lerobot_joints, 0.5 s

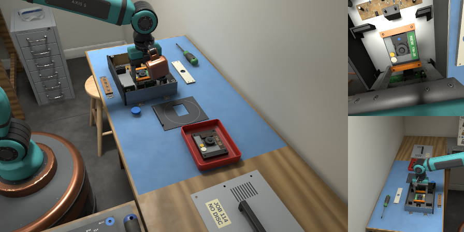R joints 18 -3 114 0 69 81, 577 -168 41, 0 0 -100, 99 -16 0, 77. Camera 195 -957 633, 40 62 -67, 85 -52 3
{"j1.pos": 18.0, "j2.pos": -3.3, "j3.pos": 113.8, "j4.pos": -0.1, "j5.pos": 69.4, "j6.pos": 81.4, "grip.pos": 70}

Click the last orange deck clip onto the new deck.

{"j1.pos": 18.0, "j2.pos": -3.1, "j3.pos": 114.6, "j4.pos": -0.1, "j5.pos": 68.4, "j6.pos": 81.4, "grip.pos": 61}
